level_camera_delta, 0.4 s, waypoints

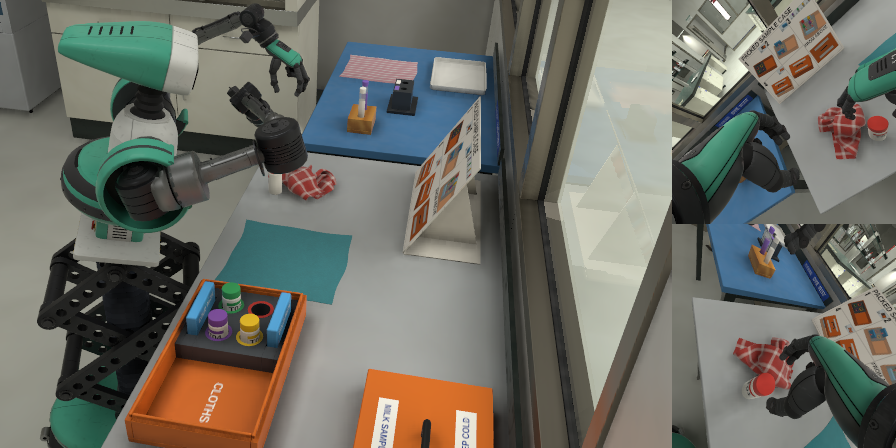R -115 895 1682, 1 100 1, 82 -1 57, 62, tips 15 8 124, 24 85 126, 7 86 126, -10 40 66, -21 39 60. L -103 777 1854, 1 100 0, -97 1 24, 46, tips 15 -16 124, 24 -77 125, 6 -77 125, -10 -41 66, -21 -39 60. Base. Camera 1014, 2 55 83, 100 -4 0

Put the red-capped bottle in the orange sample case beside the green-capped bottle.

R485512499500500500501t500500500i500500500m500500500l500500499 L500500500500500500501t500500500m500500500r500500500l501500499 B500500500
